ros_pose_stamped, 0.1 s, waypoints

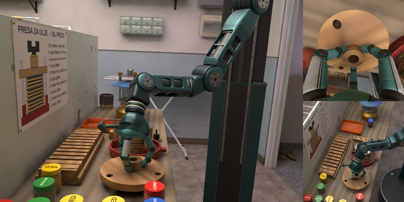R 477 -319 32, 0 0 -100, -100 3 0, 44, tips 0 -29 151, 26 15 152, -27 16 152. Base. Camera 1172 -85 374, -95 -25 -20, -26 96 4
pose: {position: {x: 0.4768, y: -0.3194, z: 0.0323}, orientation: {x: -0.696, y: 0.718, z: 0.000, w: 0.002}}
gripper: {position: 0.0439}
thumb: {thumb_x: 0.0000, thumb_y: -0.0290, thumb_z: 0.1515}
index: {index_x: 0.0261, index_y: 0.0150, index_z: 0.1517}
middle: {middle_x: -0.0274, middle_y: 0.0158, middle_z: 0.1517}
base: {forward: 0.0000, left: 0.0000, turn_left: 0.000}

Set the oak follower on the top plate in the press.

pose: {position: {x: 0.4655, y: -0.3284, z: 0.1084}, orientation: {x: -0.662, y: 0.749, z: 0.007, w: -0.006}}
gripper: {position: 0.0290}
thumb: {thumb_x: 0.0000, thumb_y: 0.0035, thumb_z: 0.1339}
index: {index_x: -0.0131, index_y: -0.0077, index_z: 0.1238}
middle: {middle_x: 0.0124, middle_y: -0.0070, middle_z: 0.1246}
